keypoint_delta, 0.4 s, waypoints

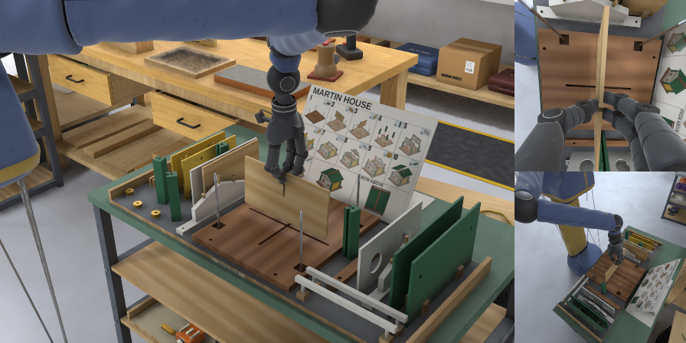R 48 781 1385, 1 100 6, 67 -5 74, 0, tips 0 -11 176, 15 10 178, -15 10 178. Base. Camera 968, -1 49 87, 100 3 0

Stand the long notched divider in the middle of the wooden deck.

R501510499501501502501500502t500530483i500478488m500477488 B500500500
